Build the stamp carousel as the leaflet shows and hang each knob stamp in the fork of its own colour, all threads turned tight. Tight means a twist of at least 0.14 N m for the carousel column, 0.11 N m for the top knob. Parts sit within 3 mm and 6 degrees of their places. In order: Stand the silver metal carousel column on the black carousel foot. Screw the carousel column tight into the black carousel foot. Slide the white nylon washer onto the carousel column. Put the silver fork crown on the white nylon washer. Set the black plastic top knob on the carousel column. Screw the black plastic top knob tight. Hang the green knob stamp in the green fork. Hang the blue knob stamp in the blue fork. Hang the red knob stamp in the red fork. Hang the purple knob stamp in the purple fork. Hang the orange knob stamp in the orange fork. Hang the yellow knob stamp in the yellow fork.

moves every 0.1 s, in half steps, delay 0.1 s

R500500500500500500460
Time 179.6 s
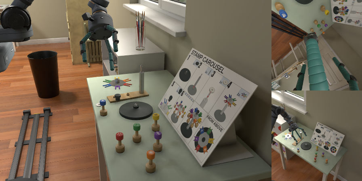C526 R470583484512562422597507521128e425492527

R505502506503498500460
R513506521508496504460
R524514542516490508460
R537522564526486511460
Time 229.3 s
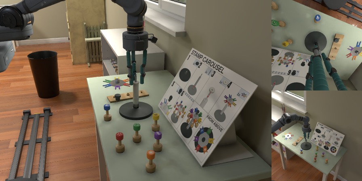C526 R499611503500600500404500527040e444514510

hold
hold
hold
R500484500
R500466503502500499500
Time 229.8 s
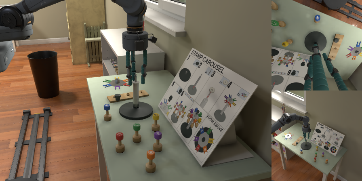C526 R499611504500600500404500527046e444514510

R495452516502496496500
R487454537504494492500
R480486567508488484500
R474524589509484478500
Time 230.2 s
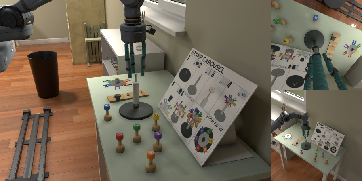C526 R498602507503600502403503525046e439508512

R472542600511482477500
R473542602511482477500
R474542596510482480500
R471542596508482484500
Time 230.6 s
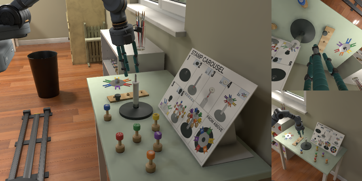C526 R491610530521597512403519512046e428502525

R471544596503482490500
R470544597498482497500
R468544598494482505500
R467544597489482513500
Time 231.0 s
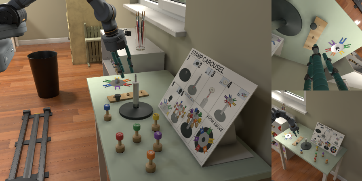C526 R486618548525596516403525501046e426504534

R467544594486482518500
R469544593484482519500
R469542593484484519500
R471538586486484518500
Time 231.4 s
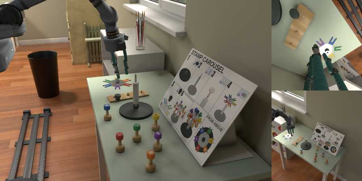C526 R478628569511599509402513485046e429513550

R477530567489488513500
R485520541493492508500
R491510519
hold
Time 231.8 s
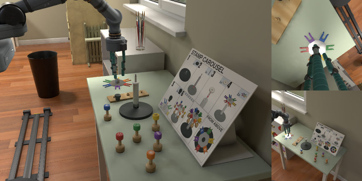C526 R473635584500600500403500475046e431525562

hold
hold
R500508500501500502494
R500518500
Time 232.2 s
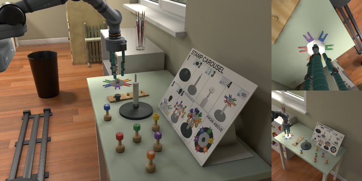C526 R473635584500600500403500476046e431525562

R502530499
R500536500
R500530500
R500522500
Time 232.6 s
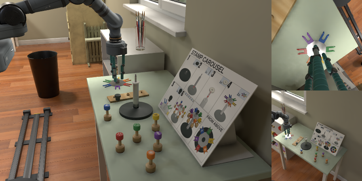C526 R473641584499600500403500475040e432529562

R502512499
hold
hold
hold
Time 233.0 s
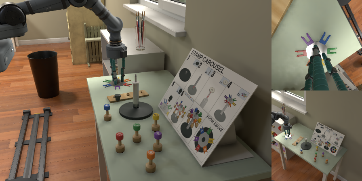C526 R473644584500600501403500476040e433531562

R500500500500500500460
hold
hold
hold
hold
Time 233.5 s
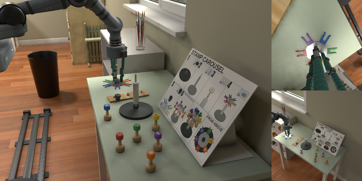C526 R473644584500600501403500475027e433531562

hold
hold
hold
hold
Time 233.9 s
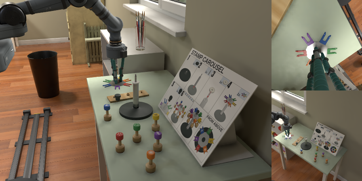C526 R473644584500600501403500475024e433531562

hold
R500490500
R499474498
R504456482
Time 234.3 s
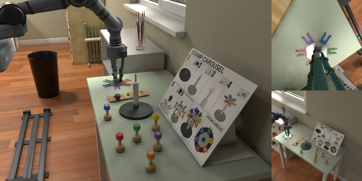C526 R473643584500600501403500475024e433531562

R512442456500504500500
R523436431500506500500
R527438415498508501500
R528442410500508503500
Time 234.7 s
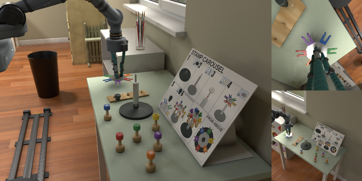C526 R475632576501600501403501478024e432521556

R528442410498508501500
R529442411498508501500
R528442413498510501500
R529442411500510500500
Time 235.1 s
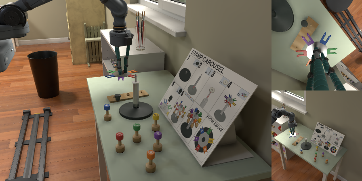C526 R482618554500600500401500485024e434510540

R529442411500508500500
R529442411500508500500
R529442411500508500500
R529446411498508501500
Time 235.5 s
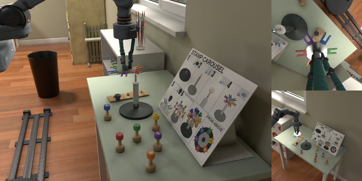C526 R489605535500600501400500491024e436505527

R530450409498510501500
R532464405500510500500
R532486405500508500500
R528504417500508500500
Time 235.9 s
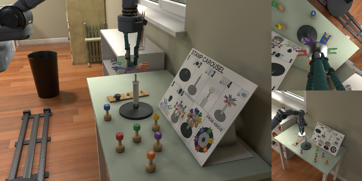C526 R495596515500600501400500498024e440506514

R522510442
R510510470500502500500
R503504490
hold
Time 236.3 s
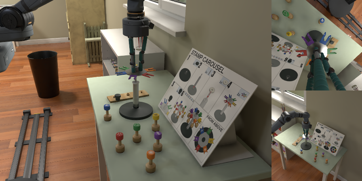C526 R499598504499600501400499501024e442509508

hold
hold
R499500498499500498500
R499502498499500496500
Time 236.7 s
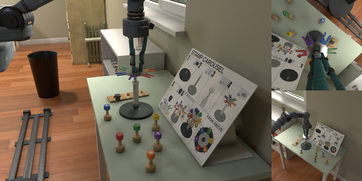C526 R499598504499600501400499501024e442509508

R497504500
R498506501
R499508498
R500508500
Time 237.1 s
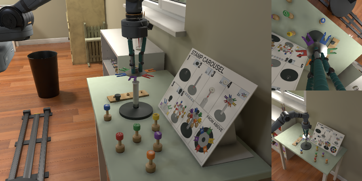C526 R499599504501600500400501501024e441508509

R500506500
R500504500
R500504500
R500504500
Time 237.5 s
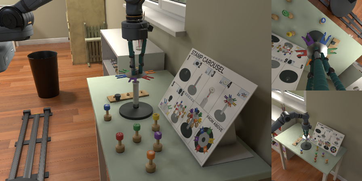C526 R499601504501600501400501501024e442508509

R500506500
R500508500e499508506
R500508500
R500506500
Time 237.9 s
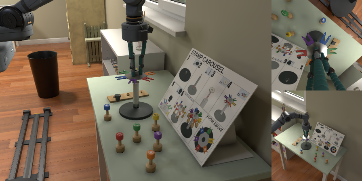C526 R499602504501600501400501501024e442509509

R500508500
R500500500
hold
hold
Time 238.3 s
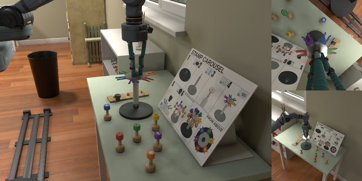C526 R499602504501600501400501501023e442510509

hold
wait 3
R498502497
hold
R498502497
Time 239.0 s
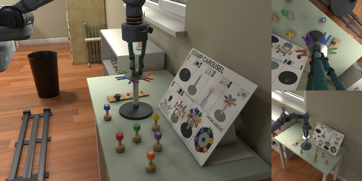C526 R499602504501600501400501501023e442509509

hold
R499502498
R500502500
hold
R503502500
R504502502
hold
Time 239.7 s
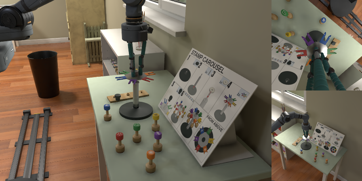C526 R499602504501600501400501501023e442510509

R504502502
hold
R503504500
hold
R500506500
R500508500
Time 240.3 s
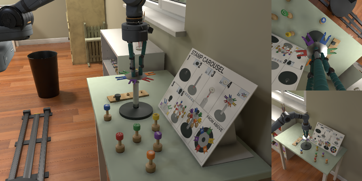C526 R499602504501600501400501501023e442510509

hold
R502500499
hold
hold
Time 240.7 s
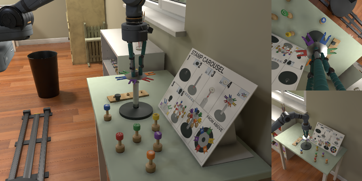C526 R499602504501600501400501501023e442510509

hold
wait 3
R503502498
R504502495
hold
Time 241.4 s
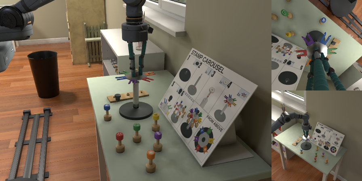C526 R499602504501600501400501501023e442510509

hold
R503504498
R502504499
hold
R500504500
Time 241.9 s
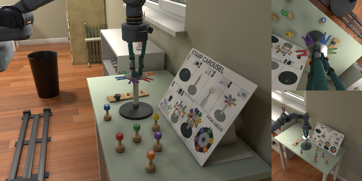C526 R499602504501600501400501501023e442510509

hold
R500504503
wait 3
R502506499
hold
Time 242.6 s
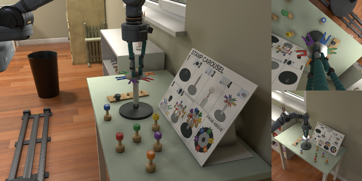C526 R499602504501600500400501501023e442510509

R502508499
hold
R502500499
hold
hold
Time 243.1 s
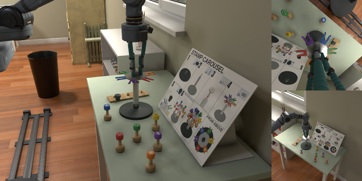C526 R499602504501600501400501501023e442510509

hold
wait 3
R500502500
hold
R500504500
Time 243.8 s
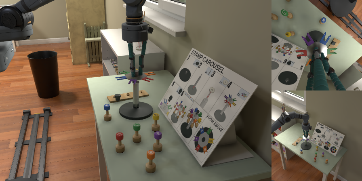C526 R499602504501600501400501501023e442510509

hold
R498504501
R497504502
hold
hold
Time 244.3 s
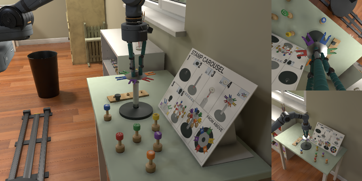C526 R499602504502600500400502501023e442509509

hold
R500506500
hold
R500508500
R500510500
R500500500
hold
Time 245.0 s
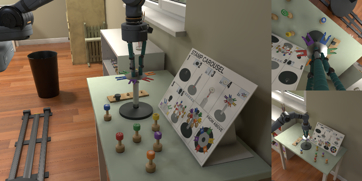C526 R499602504502600501400502501023e442510509

hold
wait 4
R500502500
R500504500
hold
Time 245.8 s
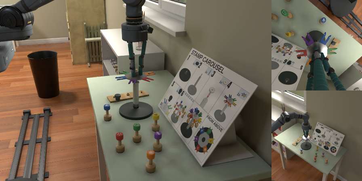C526 R499602504501600501400501501023e442510509

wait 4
R499506498
R498506501
hold
R500504503
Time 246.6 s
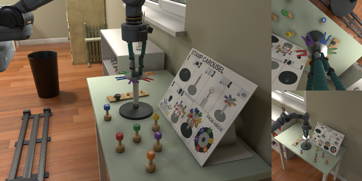C526 R499602504502600501400502501023e442509509

R501504502
hold
R503506500
hold
